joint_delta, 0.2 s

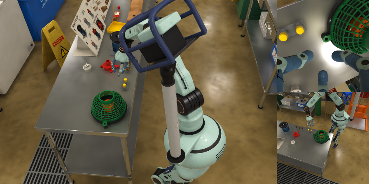R joints 18 27 96 28 55 -108, 507 -77 993, 10 33 -94, 28 90 35, 37, tips 0 -27 147, 22 13 147, -23 13 146. Torso joints 283. Base. Camera -429 855 2169, 45 -53 -72, -80 -60 -5

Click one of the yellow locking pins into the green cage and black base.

R486524470407487453501t500500500i501500500m499500500 B500500500
